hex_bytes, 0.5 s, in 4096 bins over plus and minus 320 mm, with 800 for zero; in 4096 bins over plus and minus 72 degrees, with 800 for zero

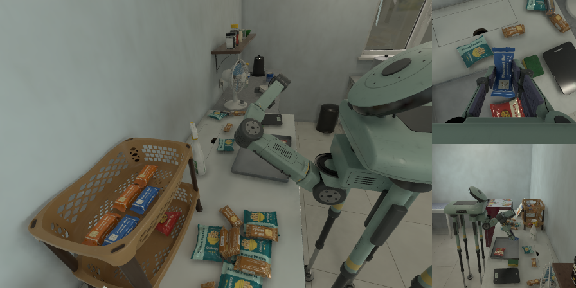R 186 520 1053, -43 82 38, 61 -5 79, 32. Base. Camera 1627, -4 56 83, 100 7 0

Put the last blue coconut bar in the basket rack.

95167F6186DA8449B2BEA800800800
